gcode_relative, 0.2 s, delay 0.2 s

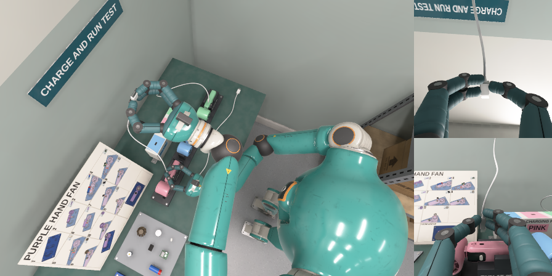R 587 92 141, 100 0 5, 0 -100 5, 3, tips 0 -11 145, 12 8 147, -12 10 147. L 627 32 598, 96 -1 29, 1 100 0, 8, tips 0 17 129, 12 -6 130, -12 -10 131. Base. Camera 381 189 1012, 15 -31 -94, -90 -44 1

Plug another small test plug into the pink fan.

T1 G91 G1 X-0.9 Y1.8 Z-9.0 A-0.4 B-0.2 C0.0 S0.0
T2 G91 G1 X0.0 Y0.0 Z0.0 A0.0 B0.0 C0.0 S0.0
